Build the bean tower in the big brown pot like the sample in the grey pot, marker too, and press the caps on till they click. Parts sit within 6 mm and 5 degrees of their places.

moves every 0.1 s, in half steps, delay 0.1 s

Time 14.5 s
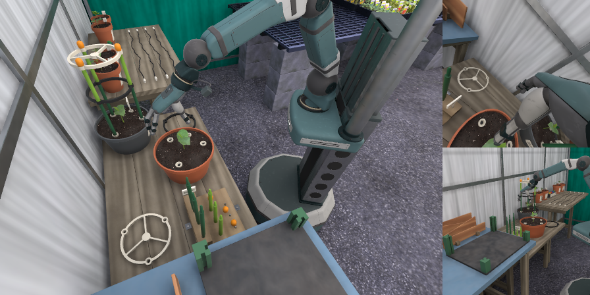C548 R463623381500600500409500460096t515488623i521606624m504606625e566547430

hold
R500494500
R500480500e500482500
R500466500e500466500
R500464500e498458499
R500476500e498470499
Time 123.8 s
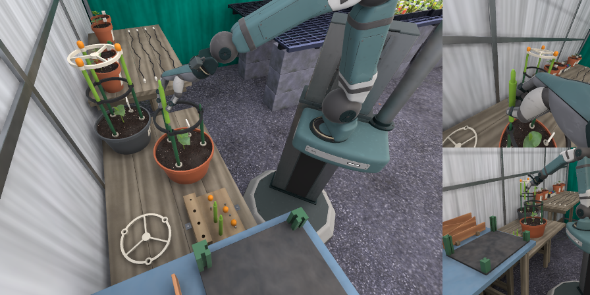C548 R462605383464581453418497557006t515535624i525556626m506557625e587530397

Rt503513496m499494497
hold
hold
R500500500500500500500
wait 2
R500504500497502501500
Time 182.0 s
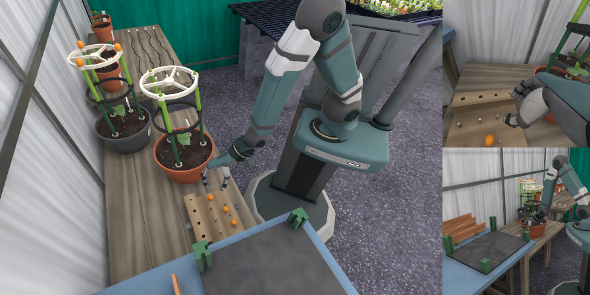C548 R499677358489589455404501527038t515520625i524573626m507573625e553546383

R499578531496512502500
R494556516496508502500
R490542501499502502500
R486536488500498500500
R485532483500496500500
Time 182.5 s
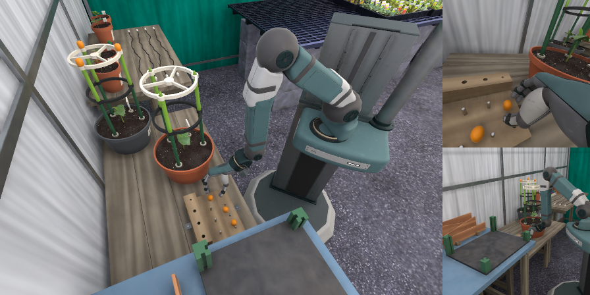C548 R497696363484587453406501534038t515520625i524573626m507573625e536563381

R490522486
hold
hold
hold
hold
Rm500502502
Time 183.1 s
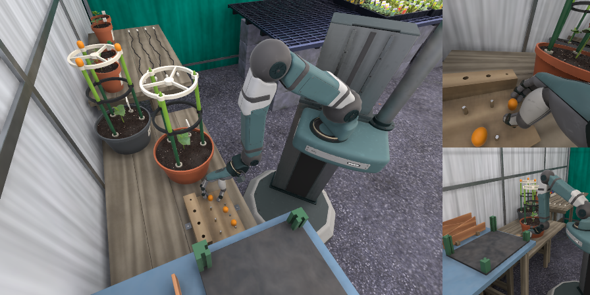C548 R495700360484587453406500533037t515520625i524573626m507572625e533568379

hold
Rm499502502
Rm499503501
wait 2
R497502498
R492500497m500504502
R492500497m500504502
Rm500505502
hold
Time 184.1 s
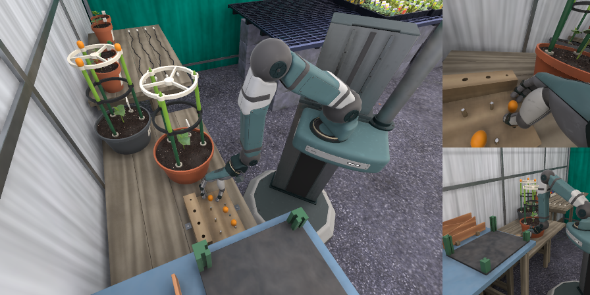C548 R494700360484587453406501533038t515520625i524573626m506573625e533568379

Rm500505501
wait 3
R498500499t500506500i500493500m500496501
Rm500495500
R498500499t500505500i500493500m500494500
Rt500505500i500493500m500494500
Rt500505500i500493500m500494500
Rt500505500i500493500m500494500
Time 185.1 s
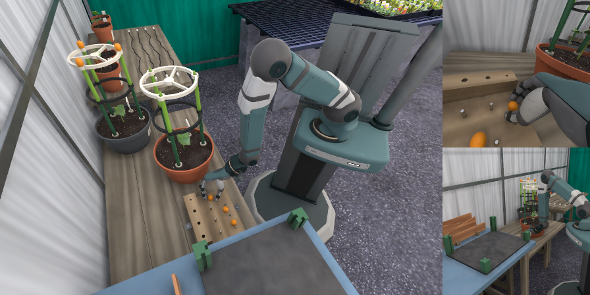C548 R494700360484587453406501533024t515527625i524564626m506568626e533567379

Rt500505500i500493500m500494500
Rt500499500i499498499m500494500
Rt500504499i499496498m500498499
Rt501510497i499494498m500497498
R500500500t501516496i499493498m500496498
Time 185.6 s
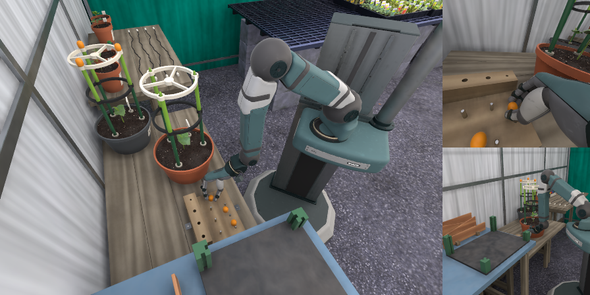C548 R494699360484587453406501533016t515528625i524558626m507561626e533567379

Rt501516495i498492497m499495497
Ri498492497m499494497
R500496500t502514496m499493497
R500482500
R500466500
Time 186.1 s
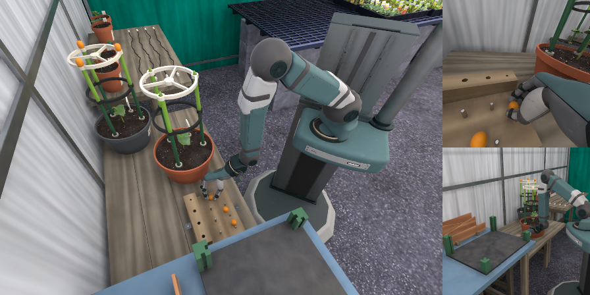C548 R494699360484587453406501533013t514531624i524557626m506562625e533567379

R501454498
R500444493500498500500
R501428484500496500500
R500412478500494500500
R500398478500494500500
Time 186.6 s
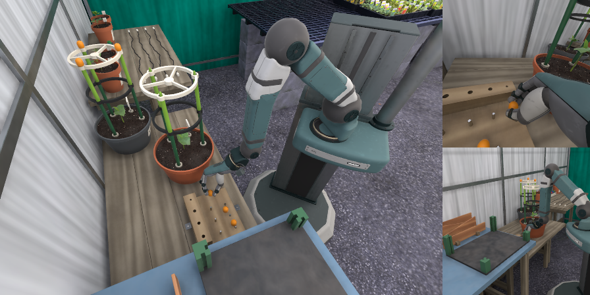C548 R494687359485587452405501532013t515531624i524557626m506562625e543555381

R497392479
R496390481500496500500
R495390482500496500500
R493388486
R492388490499498502500
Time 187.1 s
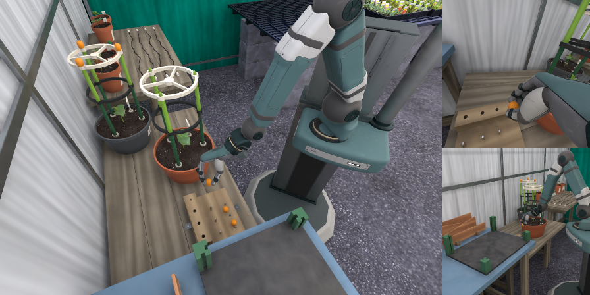C548 R493659354486587452404500528013t515531624i524557626m506562625e567537386

R490388493
R488390497
R484390502500502500500
R482390505
R479390510500504500500
